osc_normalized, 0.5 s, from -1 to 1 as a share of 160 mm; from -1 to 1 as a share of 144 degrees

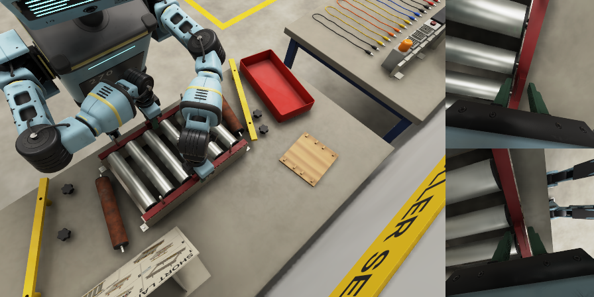R 338 0 894, 0 0 -100, -100 0 0, 34. L 616 0 896, 1 0 -100, 100 0 1, 34. Base. Camera 922 -191 1716, -35 34 -87, 65 76 3

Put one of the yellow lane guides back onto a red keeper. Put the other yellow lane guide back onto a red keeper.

[0.020, -0.070, 0.285, 0.000, 0.000, 0.007, 0.38, 0.002, 0.000, 0.151, 0.000, 0.000, 0.000, 0.38, 0.000, 0.000, 0.000]
